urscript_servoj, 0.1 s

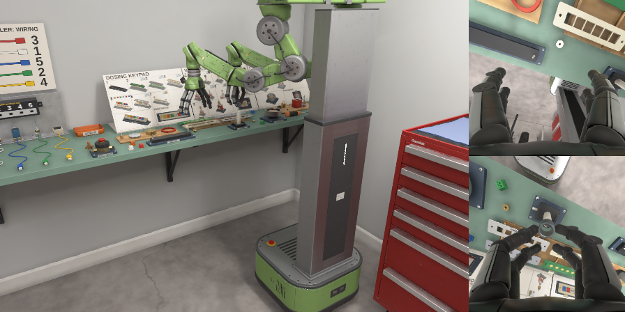R joints -52 12 55 48 116 153 52, 388 194 979, 0 0 -100, -44 90 0, 24, tips 18 -20 147, 18 20 147, -18 17 146, -18 -18 146. L joints 40 -33 91 59 69 -159 137, 356 429 987, -1 0 -100, 29 -96 0, 126, tips 18 74 147, 18 -74 147, -18 -74 147, -18 74 147. Torso joints 749. Base. Camera -1139 1103 1407, 80 -47 -38, -51 -86 -1
servoj([-0.9042, 0.2104, 0.9539, 0.8340, 2.0216, 2.6643, 0.9040]) # right
rq_move(206) # right
set_thumb([0.018, -0.020, 0.147]) # right
set_index([0.018, 0.020, 0.147]) # right
set_middle([-0.018, 0.017, 0.146]) # right
set_ring([-0.018, -0.018, 0.146]) # right
servoj([0.6941, -0.5803, 1.5903, 1.0250, 1.2099, -2.7736, 2.3854]) # left
rq_move(0) # left
set_thumb([0.018, 0.074, 0.147]) # left
set_index([0.018, -0.074, 0.147]) # left
set_middle([-0.018, -0.074, 0.147]) # left
set_ring([-0.018, 0.074, 0.147]) # left
set_torso([0.749])
set_base([0.000, 0.000, 0.0000])

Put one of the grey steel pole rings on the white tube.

servoj([-0.9068, 0.2059, 0.9480, 0.8257, 2.0659, 2.6121, 0.9510]) # right
rq_move(237) # right
set_thumb([0.018, -0.017, 0.146]) # right
set_index([0.018, 0.016, 0.146]) # right
set_ring([-0.018, -0.017, 0.146]) # right
servoj([0.6947, -0.5810, 1.5886, 1.0273, 1.2094, -2.7728, 2.3841]) # left
